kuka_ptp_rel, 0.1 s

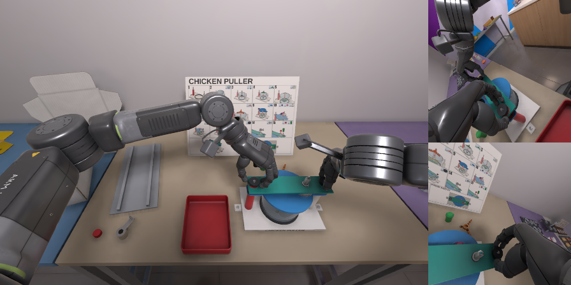R joints 114 60 -113 134 -124 89 -76, 409 -264 148, 5 -3 -100, 87 -48 6, 25, tips 8 27 123, 25 64 125, 6 69 126, -10 43 56, -22 42 50. L joints 87 20 -82 94 107 -62 -33, 393 -74 147, -1 -5 -100, 23 97 -5, 31, tips 15 -24 124, 23 -70 125, 6 -70 125, -10 -40 66, -22 -39 60. Torso joints 325. Base. Camera 87 7 544, 75 6 -66, 8 -100 0

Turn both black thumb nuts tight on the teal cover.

R: PTP_REL {A1 -0.01, A2 -0.07, A3 0.01, A4 -0.04, A5 0.02, A6 0.01, A7 0.02}
R: GRIP(34.1)
R: SET_thumb({thumb_x 2.4, thumb_y 1.5, thumb_z 0.0})
R: SET_index({index_x -0.3, index_y 1.6, index_z 0.2})
R: SET_ring({ring_x 0.0, ring_y -2.0, ring_z 2.0})
R: SET_little({little_x 0.0, little_y 0.0, little_z 1.0})
L: PTP_REL {A1 -0.02, A2 0.03, A3 0.02, A4 -0.02, A5 0.03, A6 -0.01, A7 -0.06}
L: GRIP(31.0)
SET_base({forward 0.1, left -0.2, turn_left -0.05})
